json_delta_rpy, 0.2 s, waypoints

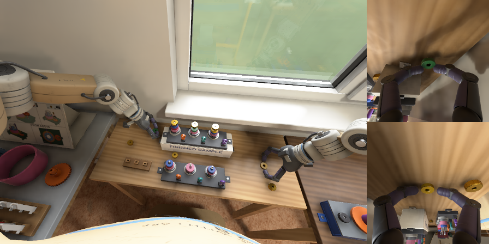R 359 -282 1, 4 41 -91, -100 10 0, 35, tips 0 -26 130, 0 25 131. L 468 176 13, 16 -38 -91, 93 38 0, 18, tips 0 19 130, 0 -16 129. Base. Camera 100 9 583, 61 8 -79, 12 -99 0

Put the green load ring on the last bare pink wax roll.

{"right": {"position": {"x": -0.1, "y": -0.1, "z": 0.1}, "rotation": {"roll": -0.1, "pitch": -0.1, "yaw": -0.5}, "grip": 0.29, "thumb": {"thumb_x": 0.0, "thumb_y": 0.0, "thumb_z": 0.1}, "index": {"index_x": 0.0, "index_y": 0.6, "index_z": 0.1}}, "left": {"position": {"x": -3.8, "y": -2.1, "z": 39.6}, "rotation": {"roll": 0.4, "pitch": 0.6, "yaw": 0.0}, "grip": 0.02, "thumb": {"thumb_x": 0.0, "thumb_y": -20.0, "thumb_z": -13.0}, "index": {"index_x": 0.0, "index_y": 26.5, "index_z": -17.8}}, "base": {"forward": 0.2, "left": 0.3, "turn_left": 0.0}}
